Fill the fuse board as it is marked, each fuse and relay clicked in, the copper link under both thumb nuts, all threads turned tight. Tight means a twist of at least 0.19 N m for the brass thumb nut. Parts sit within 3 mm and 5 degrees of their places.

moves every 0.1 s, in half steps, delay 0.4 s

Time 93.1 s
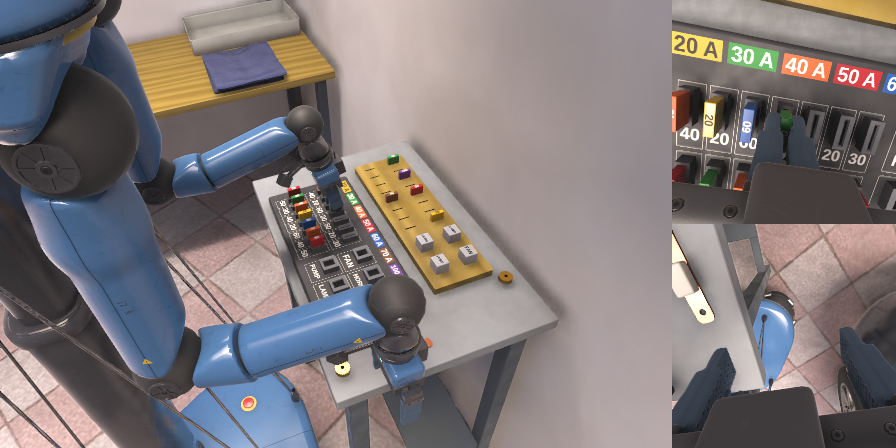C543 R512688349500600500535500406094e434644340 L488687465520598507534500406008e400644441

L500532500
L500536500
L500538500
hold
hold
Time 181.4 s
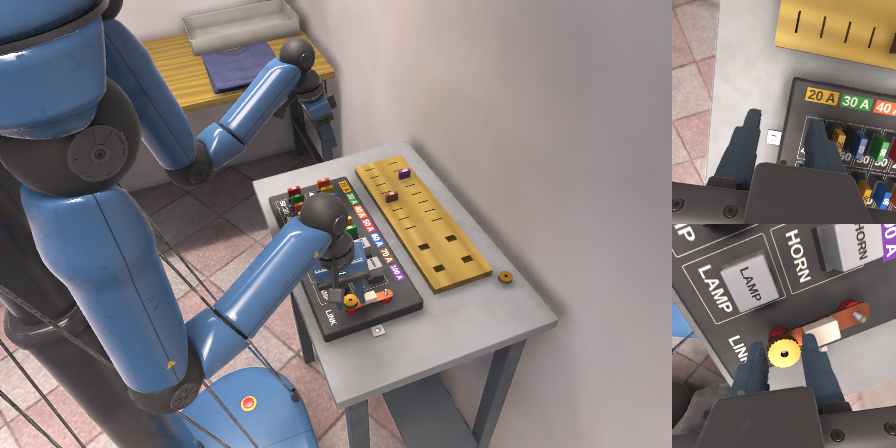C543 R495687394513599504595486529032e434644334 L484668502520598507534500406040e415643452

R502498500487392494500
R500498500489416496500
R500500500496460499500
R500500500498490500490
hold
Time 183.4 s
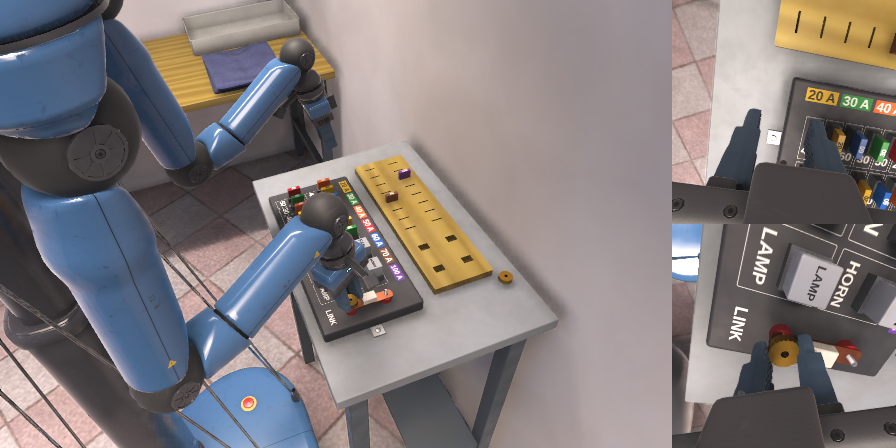C543 R495687394513599504572488568025e434644334 L484668502520598507534500406040e415643452

R500500500515608505500
R500500500515608505500
R500500500515608505500
R500500500515608505500
R500500500515608505500
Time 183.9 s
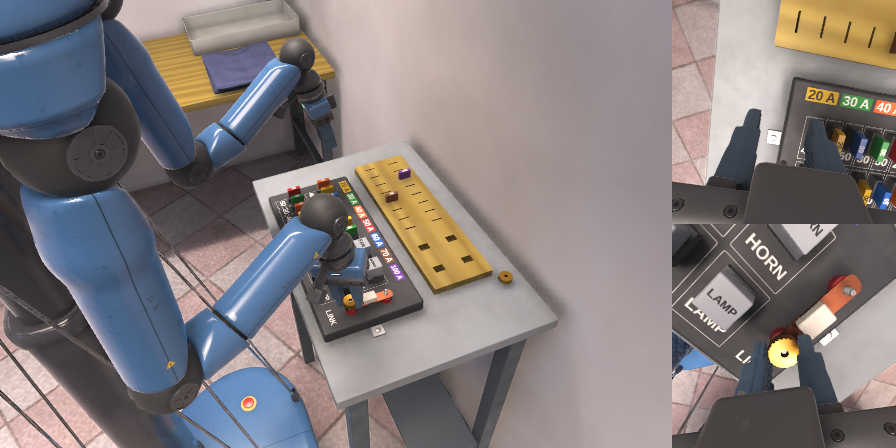C543 R495687394513599504597488481025e434644334 L484668502520598507534500406040e415643452

R500500500516608507500
R500500500518608507500
R502498500517608505500
R502498500515608503500
R502498498515608503500
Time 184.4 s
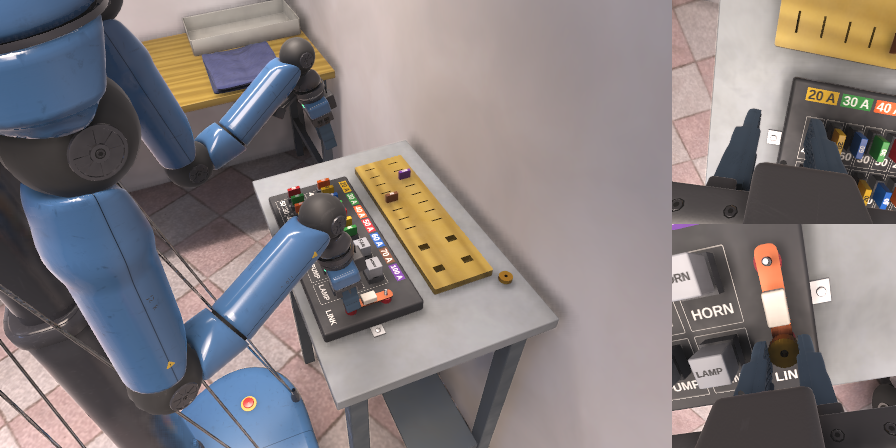C543 R495687394514599504534499406025e434644334 L484668502520598507534500406040e415643452

R500498498517608503500
R500498498517608503500
R500498498515608505500
R500498498515608505500
R500498498515608503500
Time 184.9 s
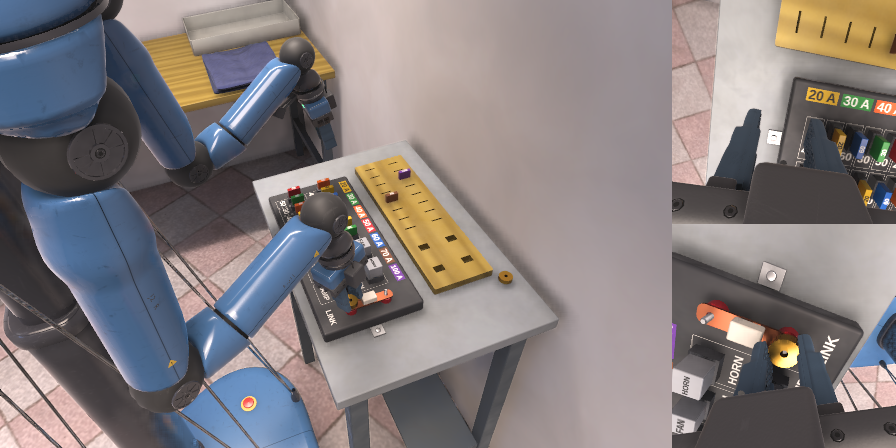C543 R495687395513599504429512431025e434644334 L484668502520598507534500406040e415643452

R500498498513600504500
R500498498509562502500
R500498498502522502500
hold
hold
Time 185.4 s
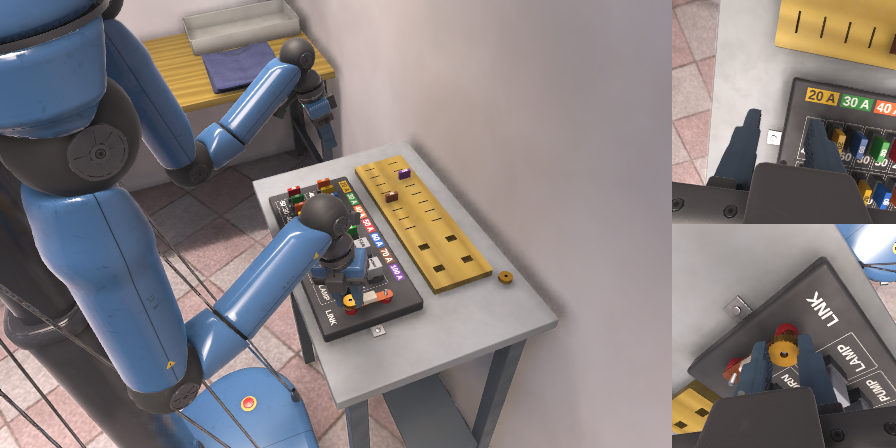C543 R495687395513599505402512517025e434644334 L484668502520598507534500406040e415643452

R500498498500500500510
R500498498500500500507
hold
hold
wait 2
R500500500496474499500
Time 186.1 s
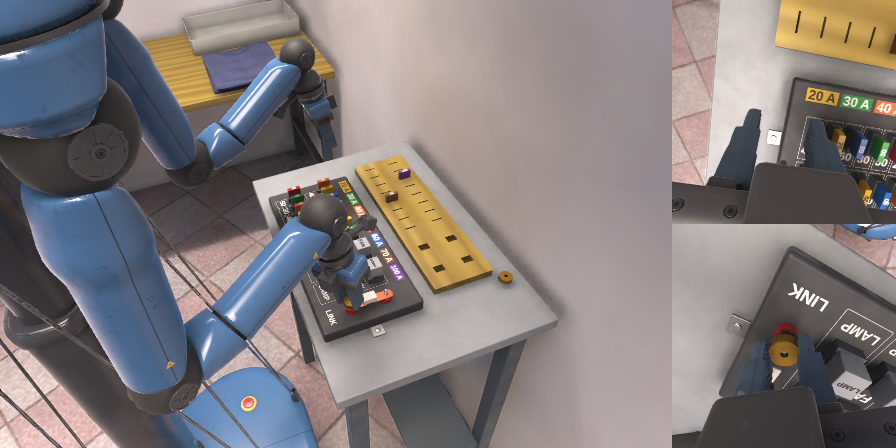C543 R495687395513599505416509553025e434644334 L484668502520598507534500406040e415643452

R500500500491432498500
R500500500487402496500
R500500500485392495500
R498500500487392494500
R498500500487392494500
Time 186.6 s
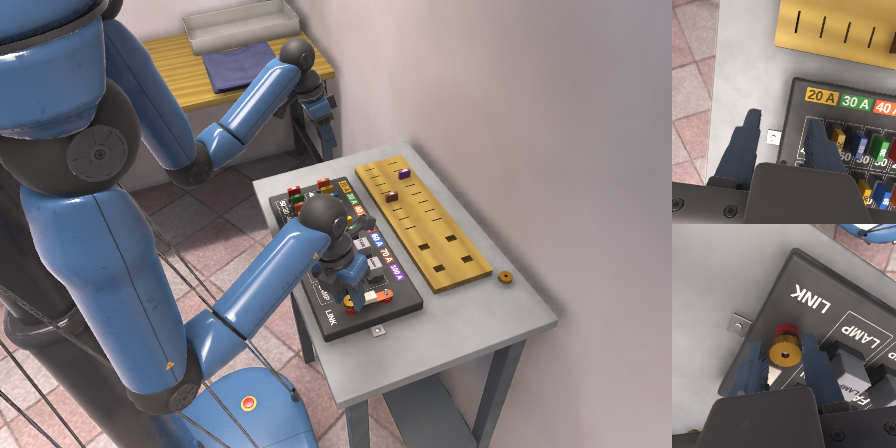C543 R495687394513599504412510546032e434644334 L484668502520598507534500406040e415643452

R500498500485392495500
R500498500485392495500
R500500500487392494500
R500500500487392494500
R500500500485392495500
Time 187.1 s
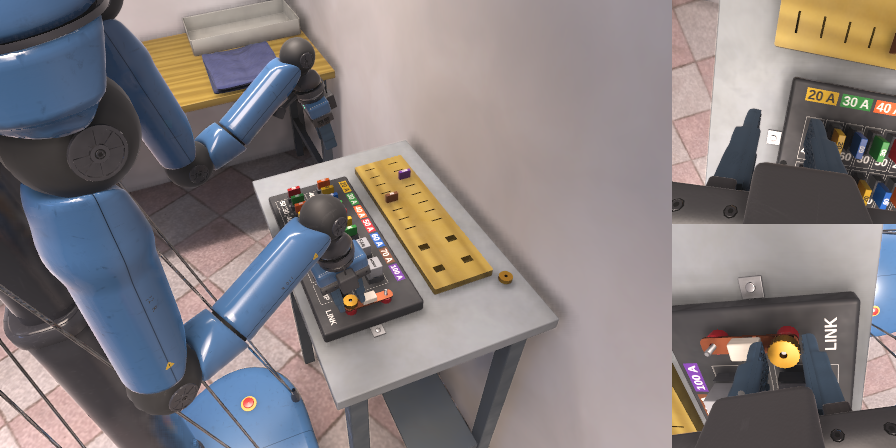C543 R495687394513599505414514451032e434644334 L484668502520598507534500406040e415643452

R500500500485392495500
R500500500485392495500
R500498500485394495500
R500498500485392495500
R500500500487392494500
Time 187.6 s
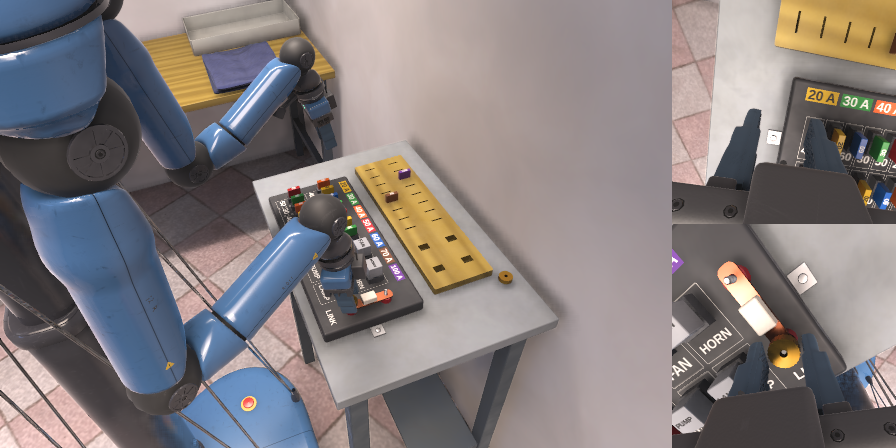C543 R495687394513599505500505400032e434644334 L484668502520598507534500406040e415643452

R500500500487392494500
R500500498485392495500
R500500500485394495500
R500500500485392495500
R500498500485392495500
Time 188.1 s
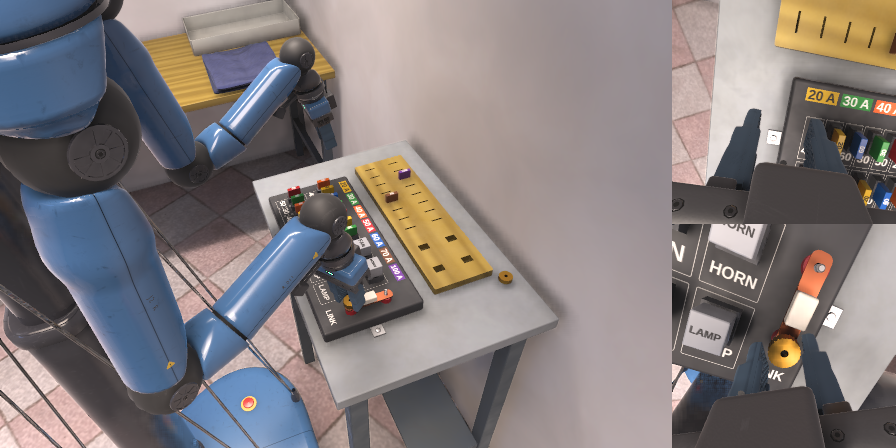C543 R495687395513599505585491449032e434644334 L484668502520598507534500406040e415643452

R500498500487392494500
R500500500487392494500
R500500500485392495500
R498500500485392495500
R500500500487392494500
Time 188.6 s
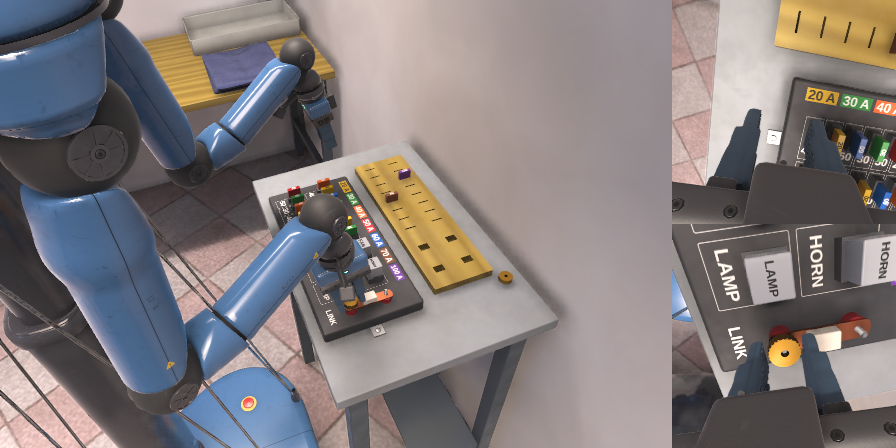C543 R495687394513599504587486548032e434644334 L484668502520598507534500406040e415643452

R500500500489416496500
R500500500493460497500
R500500500498492500490
R500500498500500500500
hold
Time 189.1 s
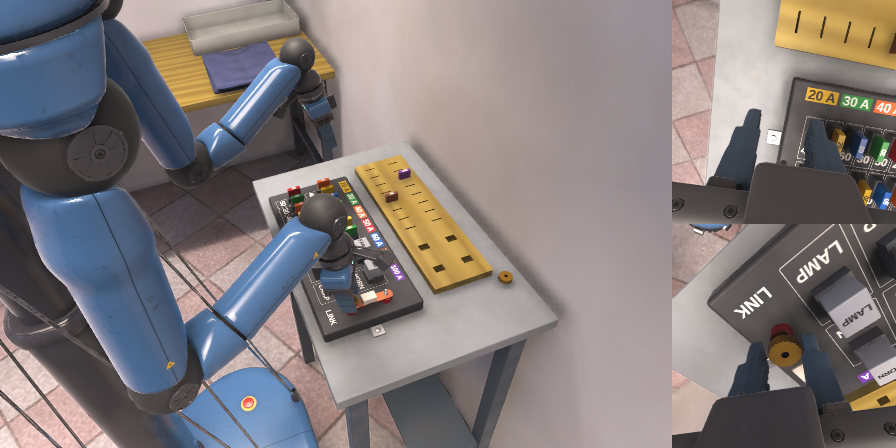C543 R495687394513599505502495600032e434644334 L484668502520598507534500406040e415643452

hold
hold
R500498498500500500495
hold
hold
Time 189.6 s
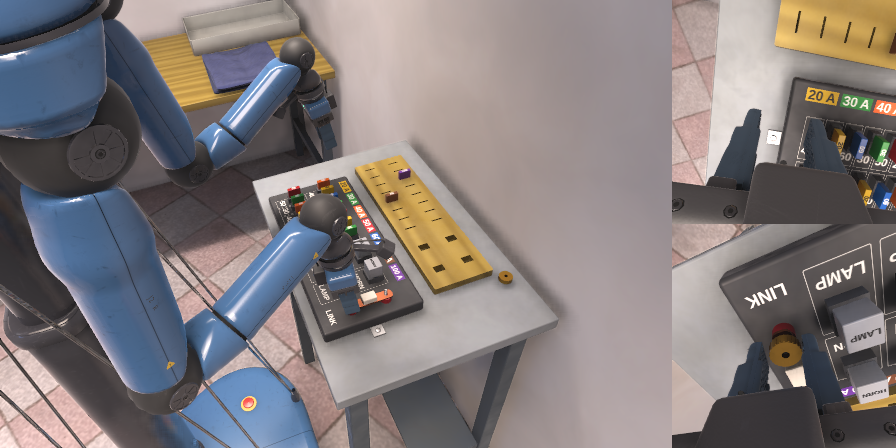C543 R495687394513599504484498599031e434644334 L484668502520598507534500406040e415643452

R500498500507546503500
R500498500513592504500
R500498500515608505500
R500498498515608505500
R500498498515608505500
R500498498515608503500
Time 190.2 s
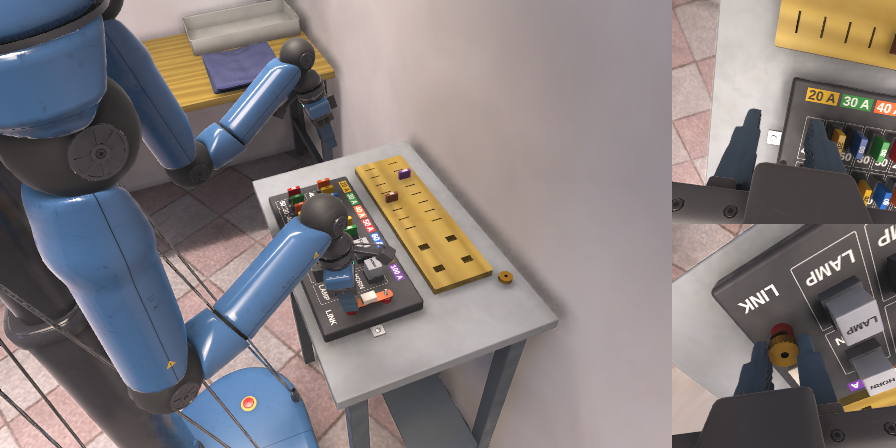C543 R495687395513599504508495600025e434644334 L484668502520598507534500406040e415643452

R500498500515608503500
R500498500517608503500
R500498500517608503500
R500498500515608505500
R500498500513608506500
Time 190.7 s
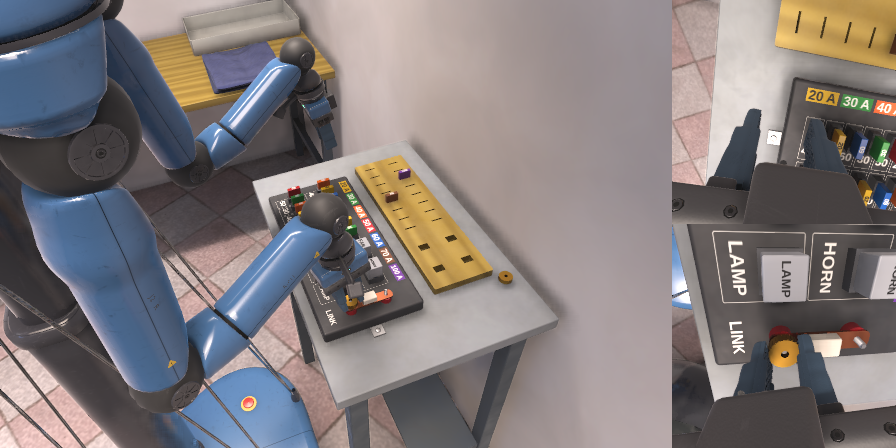C543 R495687394513599504589487543025e434644334 L484668502520598507534500406040e415643452

R500498500515608505500
R500498500515608505500
R500500500516608507500
R500500498515608505500
R500500498515608505500
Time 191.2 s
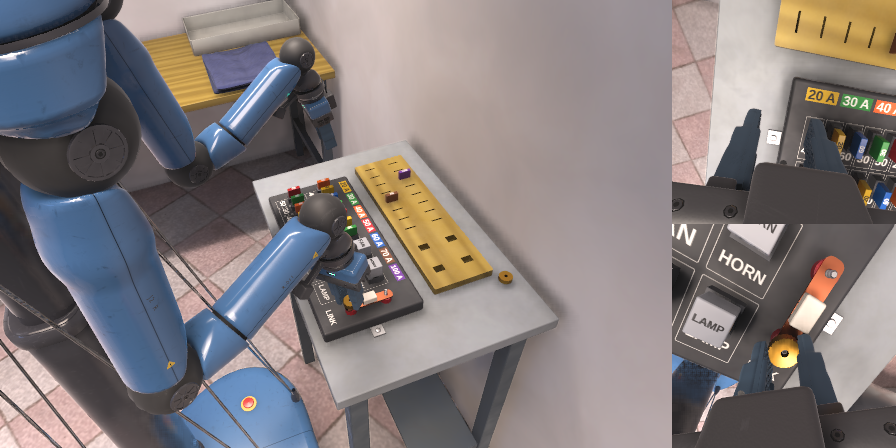C543 R495687395514599504582491444025e434644334 L484668502520598507534500406040e415643452

R500500500515608505500
R500498500517608505500
R500498500517608505500
R500498498517608505500
R500500498515608503500
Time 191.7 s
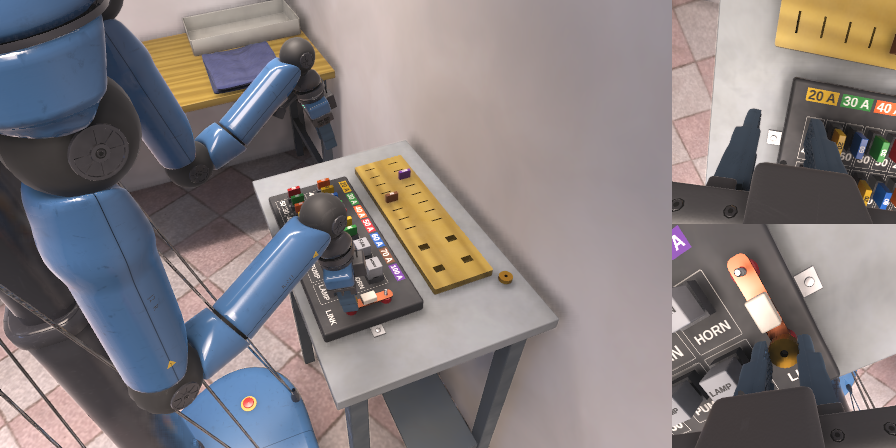C543 R495687395513599504493504400025e434644334 L484668502520598507534500406040e415643452

R500500498515608503500
R500500500515608503500
R500500500515608505500
R500500498515608505500
R500500498515602503500
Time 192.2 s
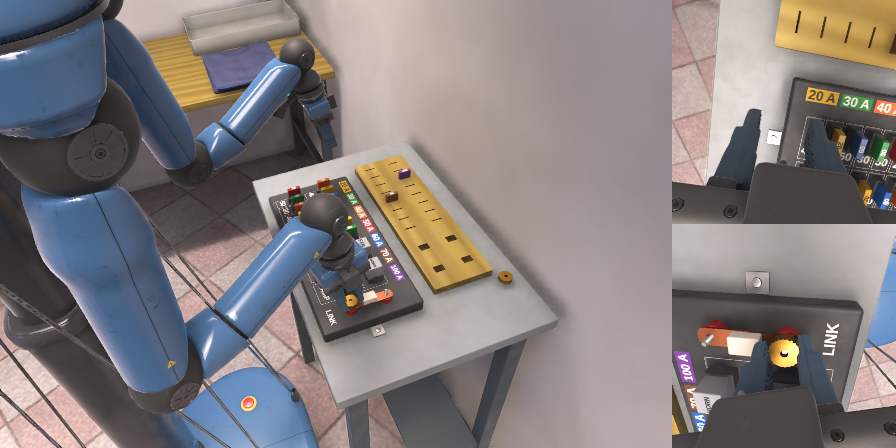C543 R495687395513599504411513456025e434644334 L484668502520598507534500406040e415643452

R500500498509564502500
hold
hold
hold
R500500500500500502510
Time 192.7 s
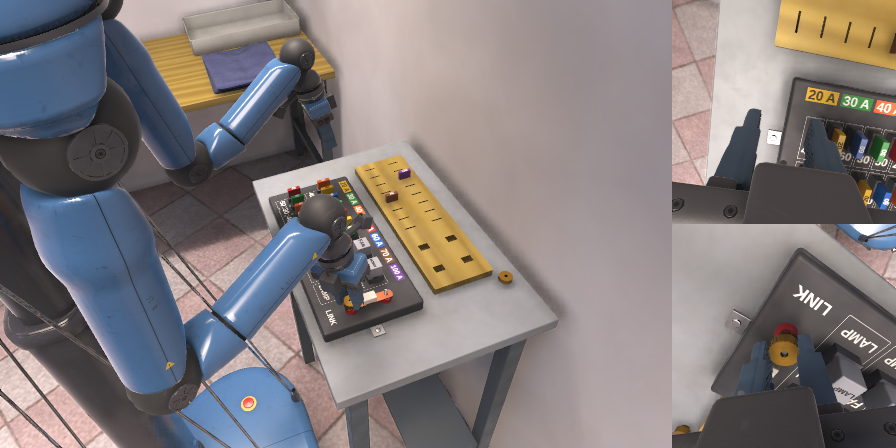C543 R495687395514599505414510550025e434644334 L484668502520598507534500406040e415643452

R500498500500500502507
hold
hold
hold
R500500498
R500500500496476499500
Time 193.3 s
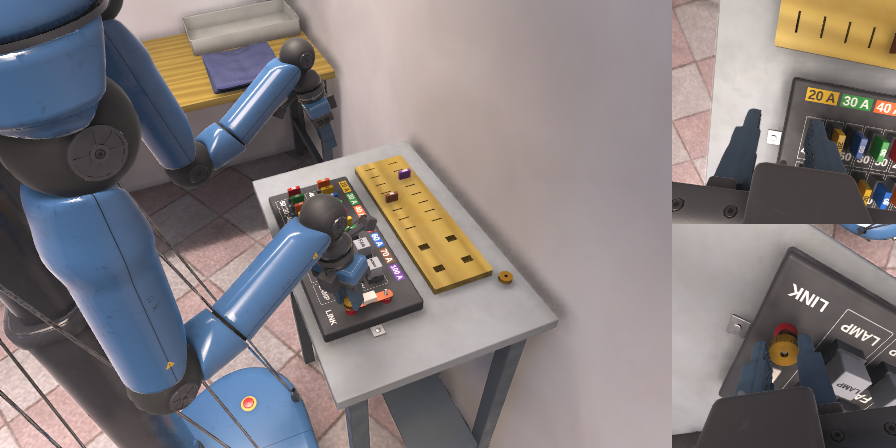C543 R495687395513599505416509553025e434644334 L484668502520598507534500406040e415643452

R500500500491432496500
R500500500487402494500
R500500500485394495500
R500500500485392495500
R500500500485392495500
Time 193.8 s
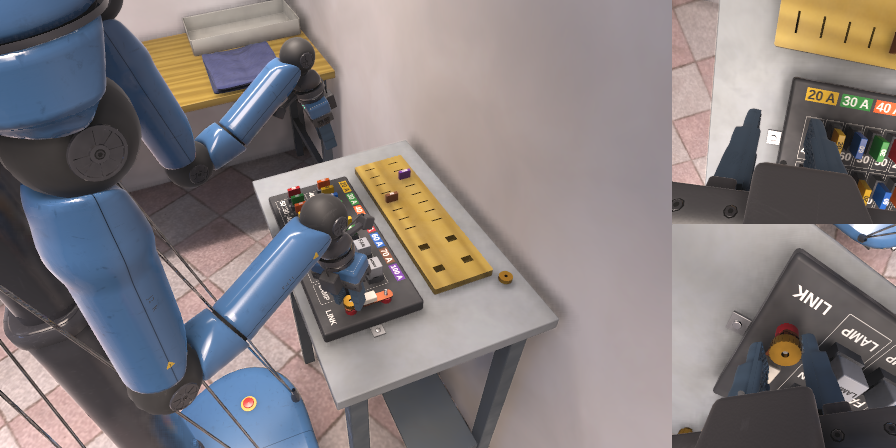C543 R495687394513599505409510540032e434644334 L484668502520598507534500406040e415643452

R500500500485392497500
R500498500485392497500
R500500500487392494500
R498500500487392494500
R498500498485392495500
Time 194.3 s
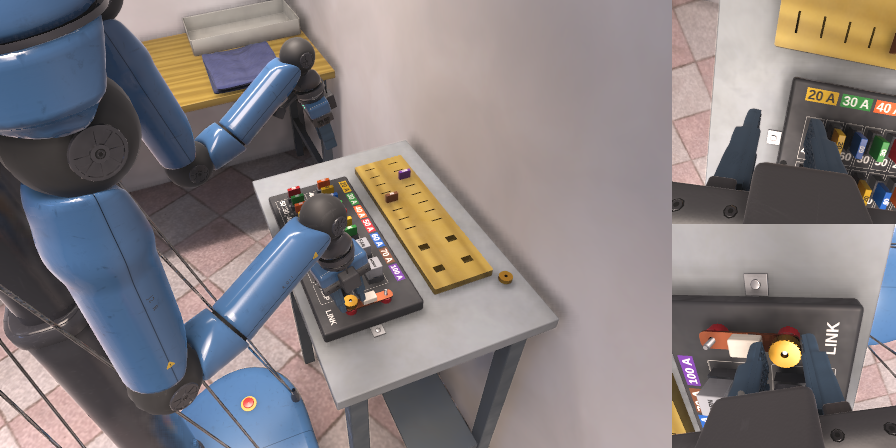C543 R495687394514599504420514442032e434644334 L484668502520598507534500406040e415643452

R500498500485392495500
R500500500485392495500
R500500500487392494500
R500500500487392494500
R500498500485392495500
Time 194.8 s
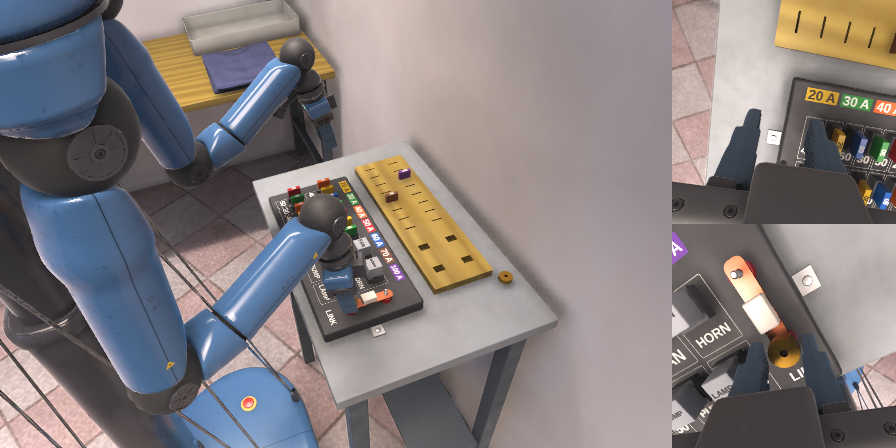C543 R495687394513599504510503401032e434644334 L484668502520598507534500406040e415643452

R500498500485392495500
R500500500485392495500
R500500500485392495500
R500500500485392495500
R500500500487392494500
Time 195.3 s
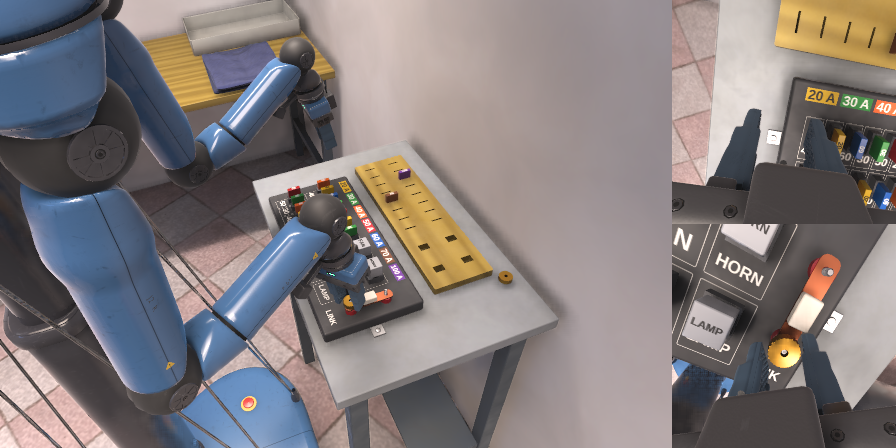C543 R495687395513599505590490458032e434644334 L484668502520598507534500406040e415643452

R500500498487392494500
R500498498485392495500
R500498500485392495500
R500500502485392495500
R500500500487394494500
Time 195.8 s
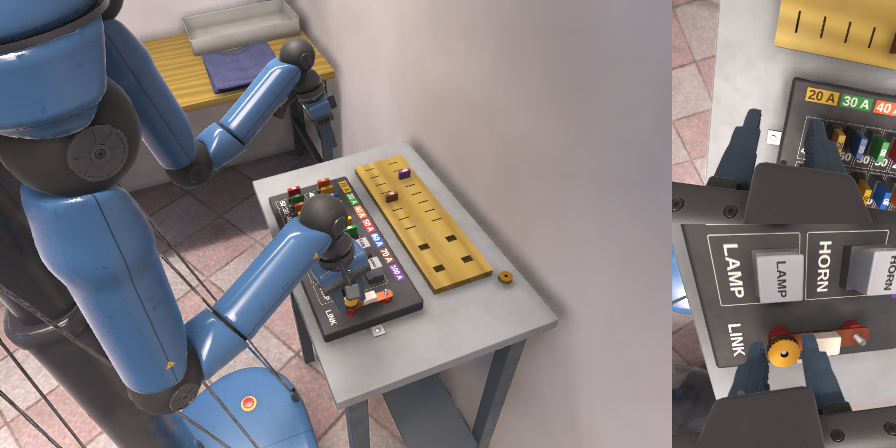C543 R495687394513599505581486557032e434644334 L484668502520598507534500406040e415643452

R500500500489418496500
R500500498496460499500
R500500500500490500490
hold
hold
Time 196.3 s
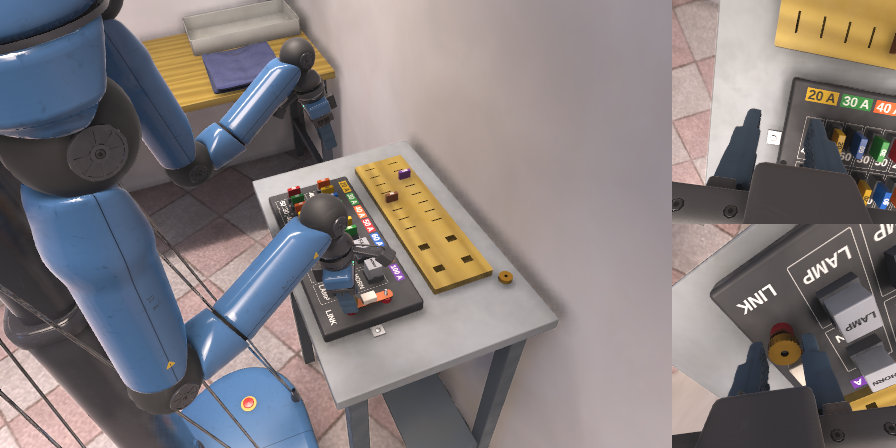C543 R495687394513599505495496600032e434644334 L484668502520598507534500406040e415643452

hold
R500500498500500500495
hold
hold
hold
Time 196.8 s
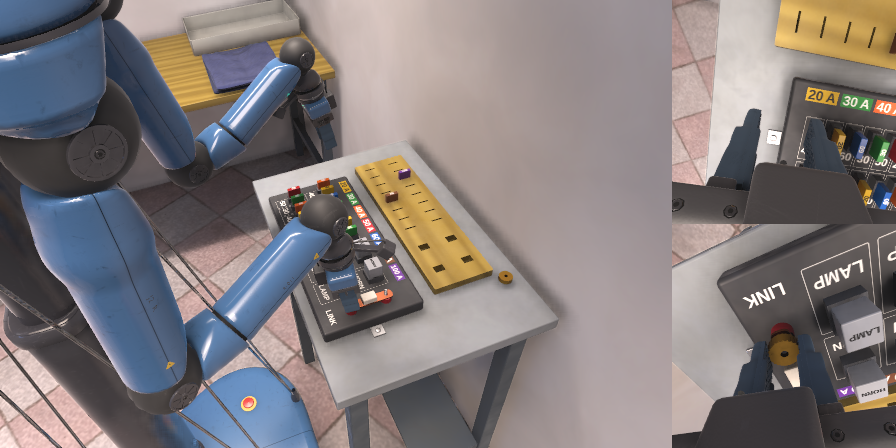C543 R495687395513599505484497599025e434644334 L484668502520598507534500406040e415643452

R498500498504546501500
R500500498511592504500
R500500498515608505500
R500500498515610505500
R500500500515608505500
R500500500515608505500
R500498500515608503500
R500498500515608503500
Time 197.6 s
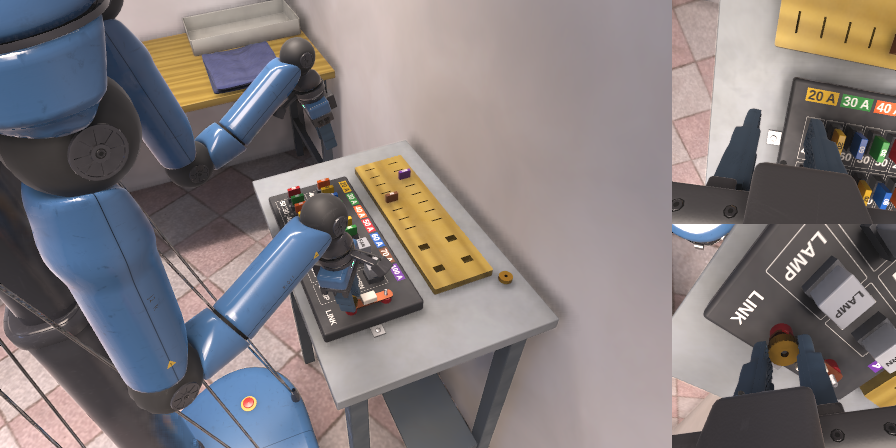C543 R495687394513599504538491592025e434644334 L484668502520598507534500406040e415643452

R500498500515608505500
R500498500515608505500
R500498500515608505500
R500498500515608505500
R500498500515608505500
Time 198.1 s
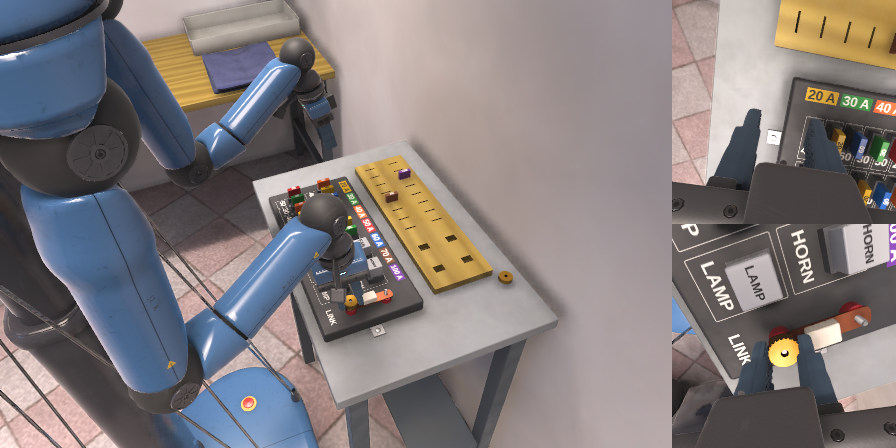C543 R495687394513599504598486513025e434644334 L484668502520598507534500406040e415643452

R500500500515608505500
R500500500515608505500
R500500500515608505500
R502498500515608505500
R502498500517608505500
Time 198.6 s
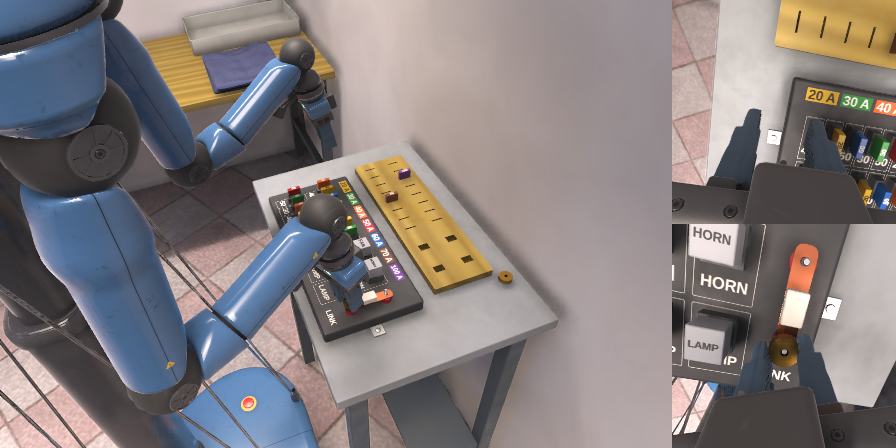C543 R495687394513599504561495421025e434644334 L484668502520598507534500406040e415643452

R502498498517608505500
R502498498517608505500
R500500498515608503500
R500500498515610503500
R500500498515608505500
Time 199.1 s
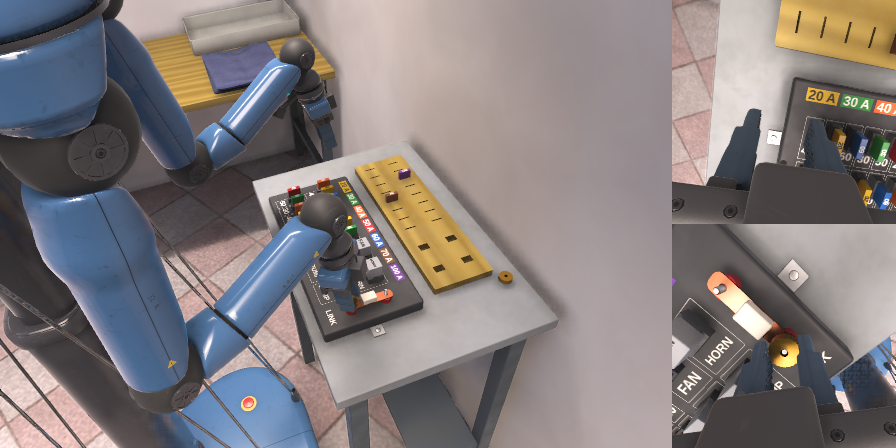C543 R495687395513599504463508407025e434644334 L484668502520598507534500406040e415643452

R500500498515608505500
R500500498513608506500
R500500498513600504500
R500500498509562502500
R500500498502522502500
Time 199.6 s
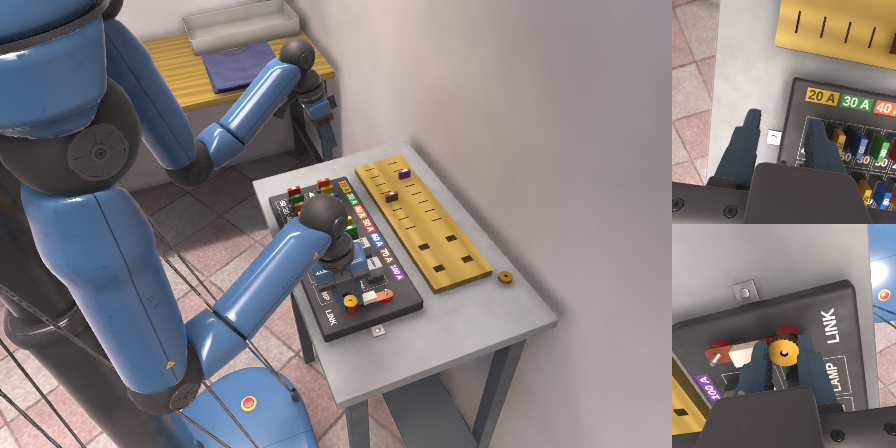C543 R495687395513599505402514486025e434644334 L484668502520598507534500406040e415643452

hold
hold
R500498498500502500510
R500498498500502500507
R500498498500500500500
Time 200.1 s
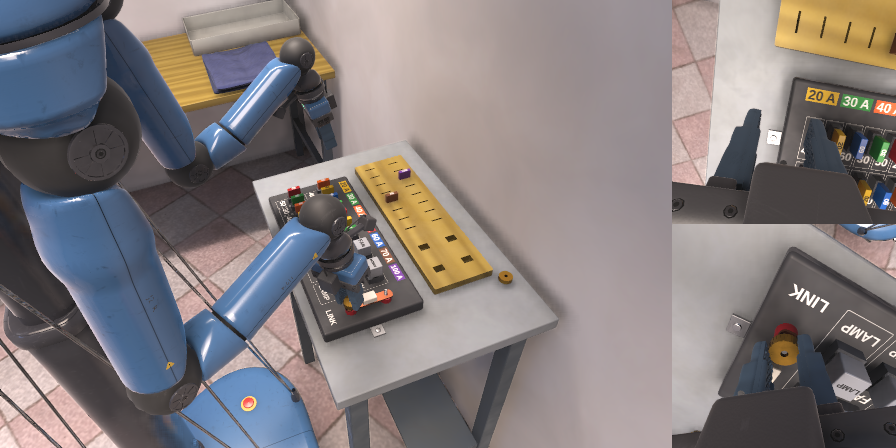C543 R495687395514599505415509553025e434644334 L484668502520598507534500406040e415643452

hold
R500500500500492500500
R500500502494454499500
R500500500487414496500
R500500500487396494500
R500500500487392494500
R500498500485392495500
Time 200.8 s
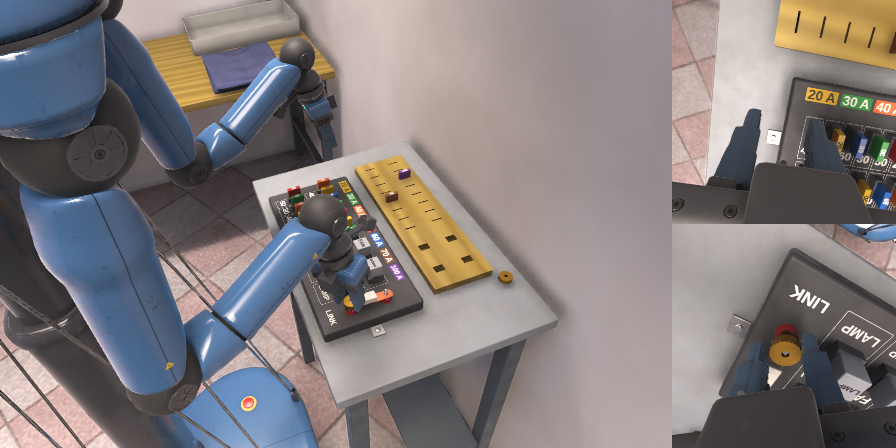C543 R495687394513599505415509552032e434644334 L484668502520598507534500406040e415643452

R500498500485392495500
R500500500487392494500
R500500500487394494500
R500500500485392495500
R500500500485392495500
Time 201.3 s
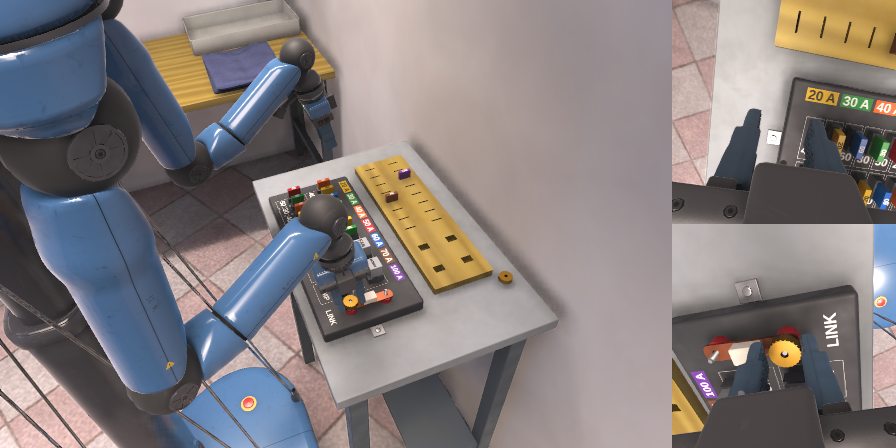C543 R495687394513599504409514460032e434644334 L484668502520598507534500406040e415643452

R500500500485392495500
R498498500485392495500
R498498500485392495500
R500500500487392494500
R500500500487392494500
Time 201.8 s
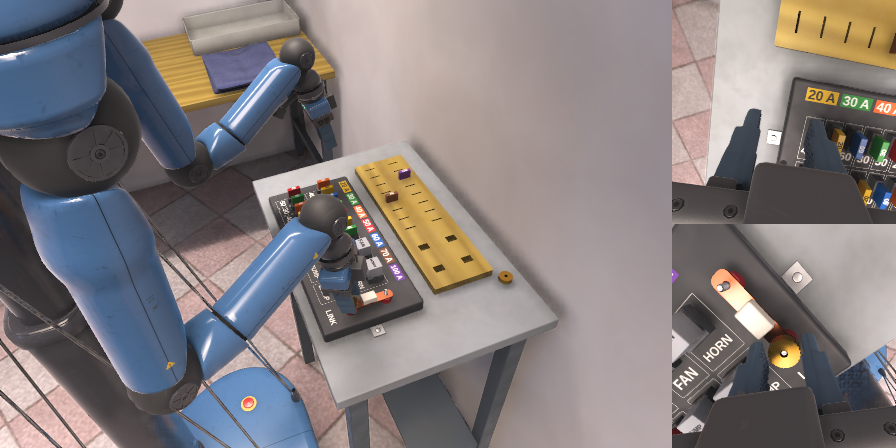C543 R495687394513599505489506401032e434644334 L484668502520598507534500406040e415643452

R500500500485392495500
R500500500485392495500
R500500500485392495500
R500498500485392495500
R500498500485392495500
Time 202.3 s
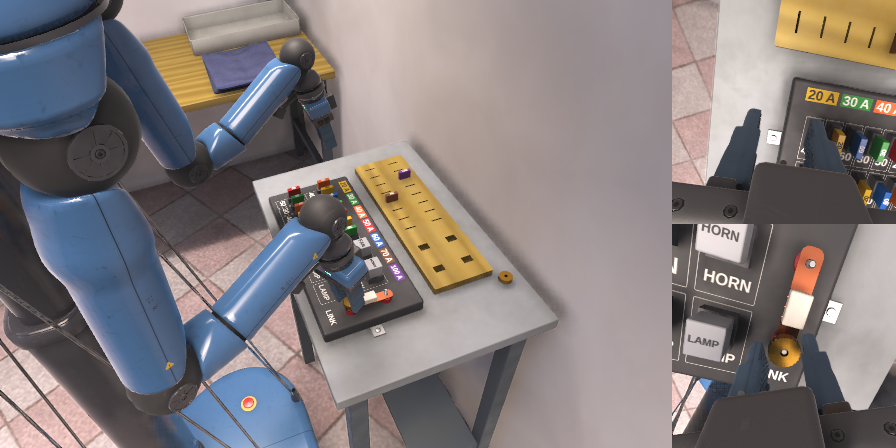C543 R495687394514599505580492440032e434644333 L484668502520598507534500406040e415643452

R500500498487392494500
R500500498487394494500
R500500500485392495500
R500500502485392495500
R500500500485392495500
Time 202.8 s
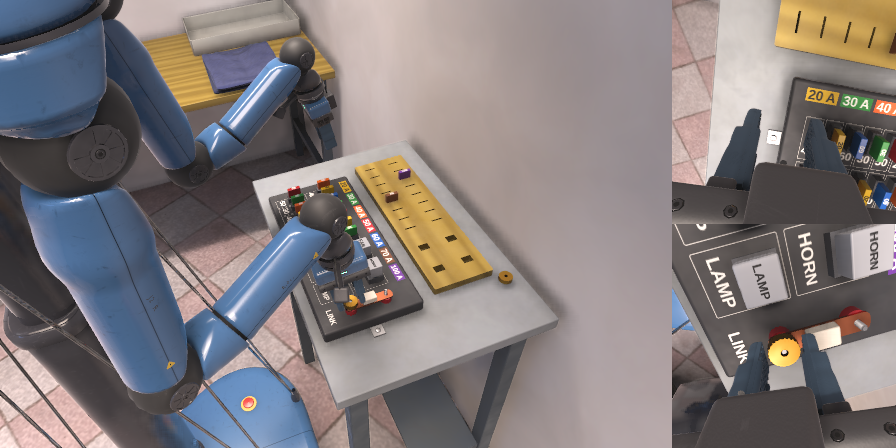C543 R495687395513599504591486539032e434644334 L484668502520598507534500406040e415643452

R500498500487400494500
R500498500493438497500
R500500498498478498485
hold
hold
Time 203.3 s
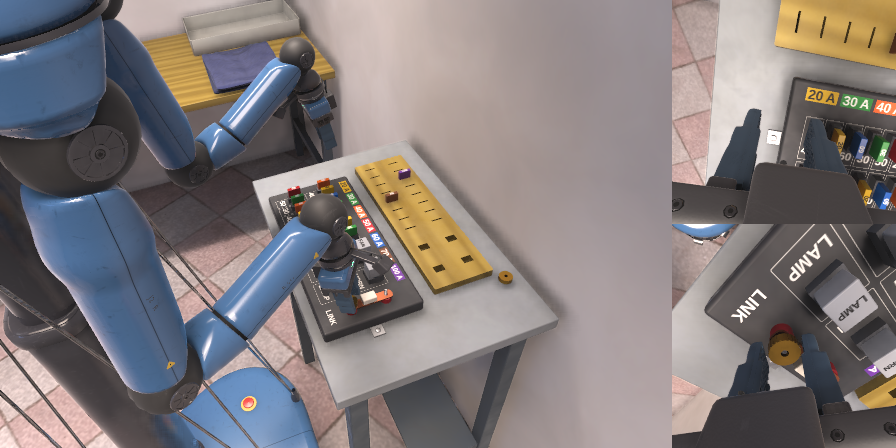C543 R495687394513599504512494599032e434644334 L484668502520598507534500406040e415643452

hold
hold
hold
hold
hold
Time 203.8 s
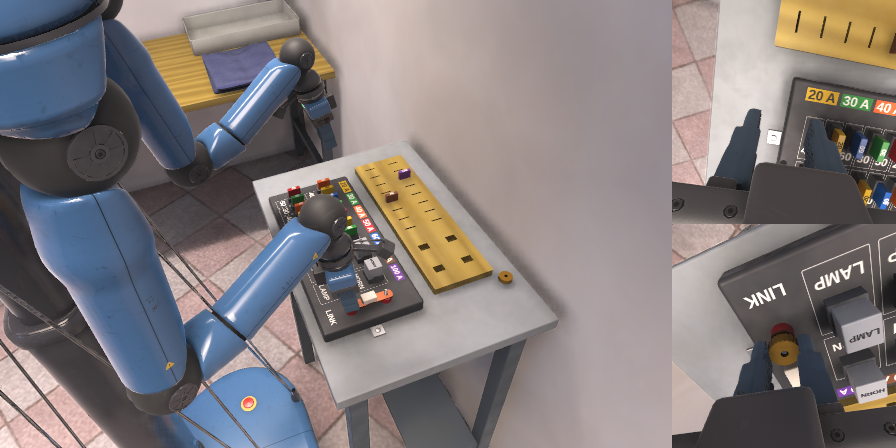C543 R495687395514599505484497599025e434644334 L484668502520598507534500406040e415643452

R500500500505546503500
R500500500511590506500
R500500500515606505500
R500500498517608503500
R500500498515610505500
R500500500513604506500
R498500500511578504500
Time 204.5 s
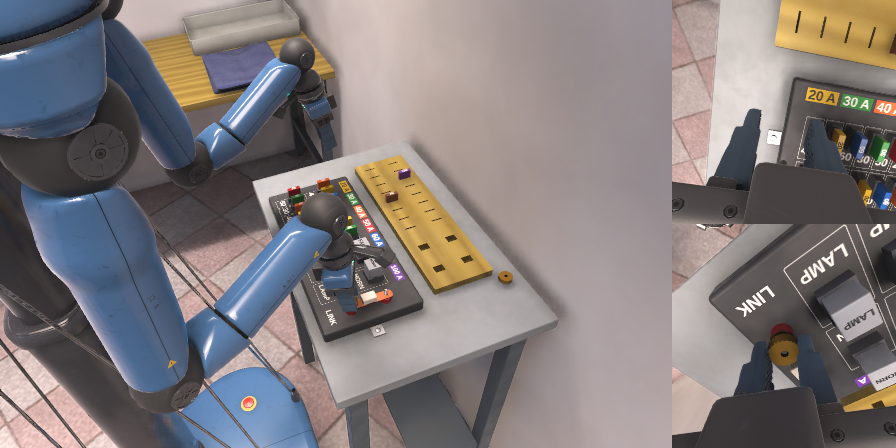C543 R495687395513599504516494598025e434644334 L484668502520598507534500406040e415643452

R496500503509550502500
R495500507507538503500
R496500509507536503500
R496500511507536503500
R496500511509540502500
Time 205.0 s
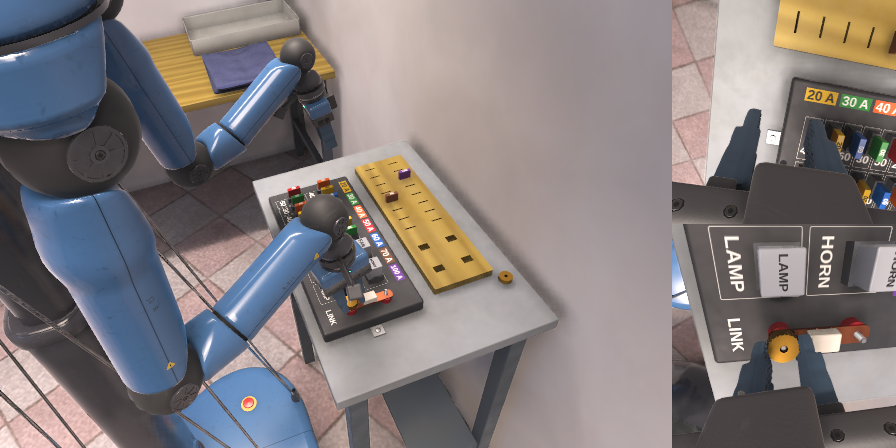C543 R495687393513599504588486546026e434644334 L484668502520598508534500406040e416643452

R498500513513564502500
R499500515515590503500
R501500514517600503500
R502500510517602503500
R503500506515590503500
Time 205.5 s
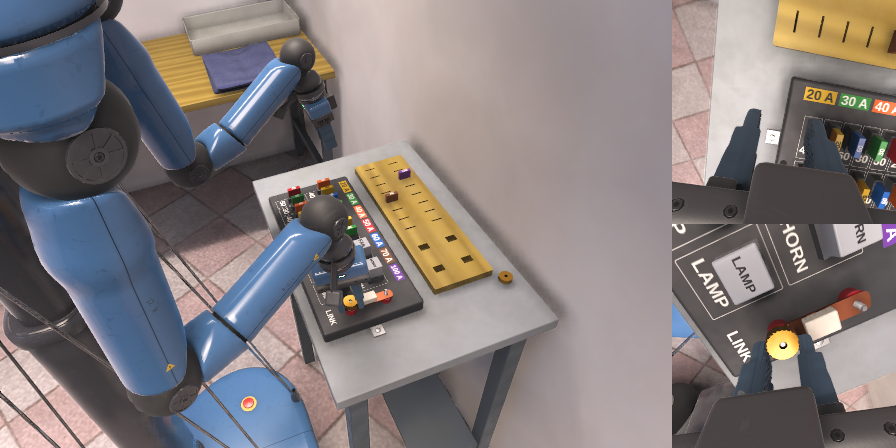C543 R495687393513599503599487510026e434644334 L484668501520598508534500406040e415643452

R503500504511572504500
R502500502509562502500
R500500500509560502500
R500500500509562502500
R500500500509560502500
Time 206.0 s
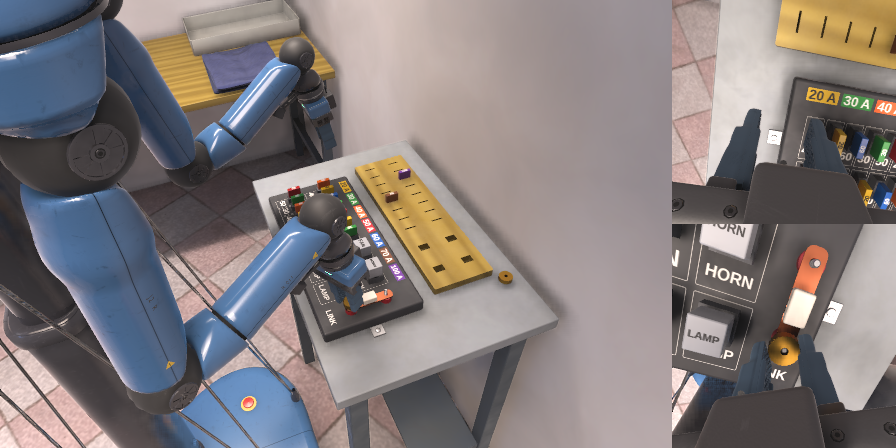C543 R495687394513599504571494430026e434644334 L484668502520598507534500406040e415643452

R500500500506546501500
R500500500504532501500
R502500500502524502500
R502500500502522502500
R500500498502522502500
